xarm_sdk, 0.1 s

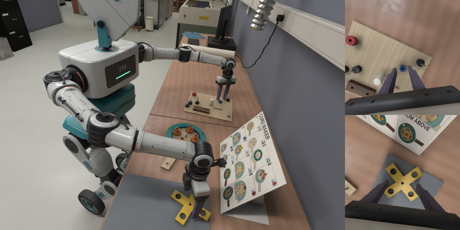R 621 -228 44, 0 0 -100, 61 -79 0, 98. L 516 597 45, 0 0 -100, 72 70 0, 40. Base. Camera 690 -639 730, -32 74 -59, 89 45 8
right.set_servo_cartesian([621.2, -228.1, 43.6, -179.9, 0.1, 37.8])
right.set_gripper_position(651)
left.set_servo_cartesian([516.0, 597.1, 45.3, 179.8, 0.1, 134.2])
left.set_gripper_position(268)
base.move(0.0, 0.0, 0.0)

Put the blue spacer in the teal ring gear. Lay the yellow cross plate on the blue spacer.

right.set_servo_cartesian([621.2, -228.1, 38.6, -179.9, 0.1, 37.8])
left.set_servo_cartesian([516.3, 597.4, 40.3, 179.8, 0.1, 134.2])
base.move(0.1, 0.0, 0.0)
